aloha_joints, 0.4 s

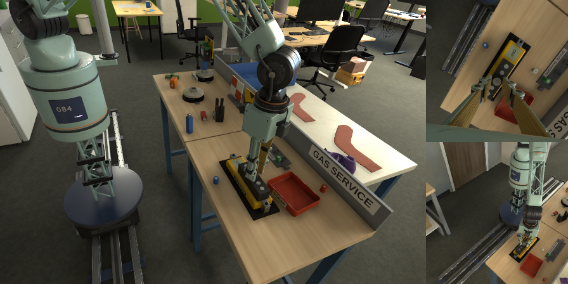R joints -38 56 79 0 45 14, 762 570 104, 0 0 -100, -41 91 0, 34. Torso joints 290. Camera 1197 209 646, -71 33 -62, 38 92 5
[-0.663, 0.976, 1.383, -0.004, 0.780, 0.243, 0.19, 0.290]

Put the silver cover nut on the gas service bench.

[-0.663, 0.976, 1.383, -0.004, 0.780, 0.268, 0.11, 0.290]
